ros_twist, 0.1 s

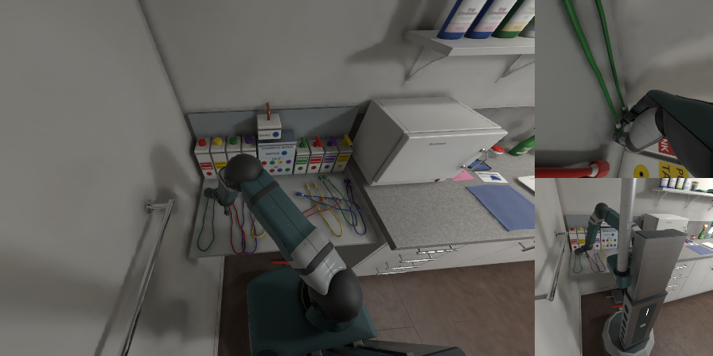R 641 338 862, 68 -17 -72, 28 96 5, 0, tips 14 37 123, 15 61 126, 7 44 68. Base. Head -10 49. Camera 16 160 1661, 64 -11 -76, -17 -99 0

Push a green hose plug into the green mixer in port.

twist: {linear: {x: 0.003, y: -0.002, z: 0.004}, angular: {x: 0.00, y: 0.00, z: 0.00}}
gripper: {position: 0.000}
thumb: {thumb_x: 0.000, thumb_y: 0.000, thumb_z: 0.000}
index: {index_x: 0.000, index_y: 0.000, index_z: 0.000}
middle: {middle_x: 0.000, middle_y: 0.006, middle_z: -0.012}
cmd_vel: {linear: {x: 0.000, y: 0.000}, angular: {z: 0.00}}
head: {pan: 0.00, tilt: 0.00}
